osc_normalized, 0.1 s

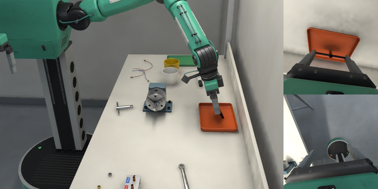R 569 100 304, 0 0 -100, 0 -100 0, 110. L 370 859 71, 1 25 -97, -100 -3 -2, 100. Camera 1511 750 756, -86 -14 -49, -13 99 -5

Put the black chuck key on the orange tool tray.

[0.000, 0.002, -0.001, 0.000, 0.000, 0.000, -1.00, -0.003, -0.028, -0.051, -0.074, -0.001, -0.003, -0.63]
